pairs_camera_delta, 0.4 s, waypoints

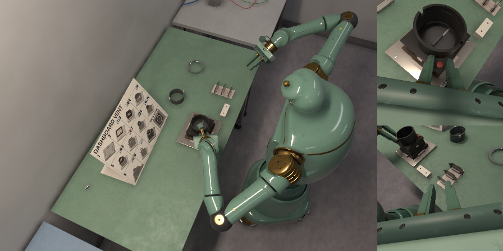R 316 -308 1566, -70 62 34, -46 -76 46, 20. L 75 48 1481, -4 -24 97, 99 -12 1, 24. Base. Camera 1406, -4 -49 -87

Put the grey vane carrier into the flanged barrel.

R: position x=+0 y=+0 z=+0 | L: position x=-1 y=-6 z=-11 grip=-3 | base forward=+0 left=+0 turn_left=+0.0
